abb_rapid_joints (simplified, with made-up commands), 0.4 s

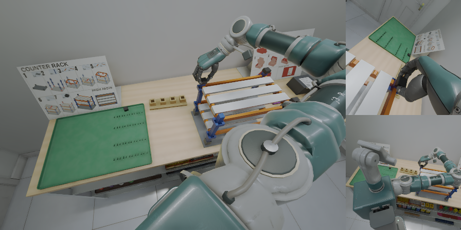R joints 79 101 -86 94 129 -71 -76, 365 -464 1138, 1 2 -100, 50 86 2, 20, tips 14 29 124, 24 63 125, 6 64 124, -10 43 56, -22 42 51. Torso joints 859. Base. Head -41 57. Camera 100 -48 1568, 41 -36 -84, -66 -76 0
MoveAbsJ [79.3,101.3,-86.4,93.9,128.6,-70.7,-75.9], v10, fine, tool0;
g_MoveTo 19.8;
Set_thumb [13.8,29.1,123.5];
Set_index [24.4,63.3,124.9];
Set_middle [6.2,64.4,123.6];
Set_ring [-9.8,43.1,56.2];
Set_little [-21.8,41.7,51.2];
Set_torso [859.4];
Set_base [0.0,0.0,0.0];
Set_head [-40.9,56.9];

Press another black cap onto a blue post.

MoveAbsJ [78.8,100.9,-87.2,93.5,128.5,-70.5,-76.4], v20, fine, tool0;
g_MoveTo 5.1;
Set_thumb [19.9,66.1,106.8];
Set_index [21.0,44.2,118.1];
Set_middle [5.4,48.3,117.0];
Set_ring [-10.0,42.6,55.8];
Set_little [-21.5,41.7,51.2];
Set_torso [857.9];
Set_head [-40.8,56.8];
